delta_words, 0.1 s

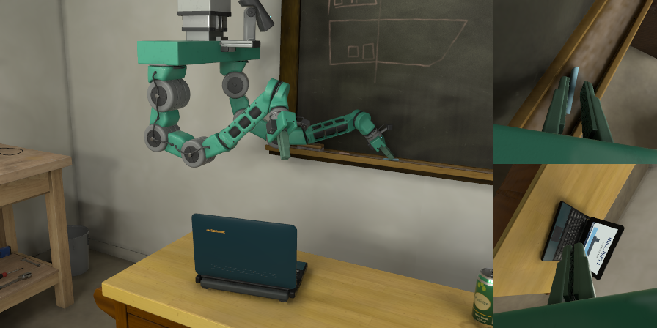R 121 358 1400, 10 74 -66, 40 -64 -66, 2. L 677 542 2168, 68 74 1, -17 17 -97, 18. Base. Camera 634, 0 26 97, 100 -1 0

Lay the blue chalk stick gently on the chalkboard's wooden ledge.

R left 9 down 1 near 24 tipaway 1 cw 5 tipright 4 open 4 L left 9 up 26 near 7 tipaway 0 B500500500
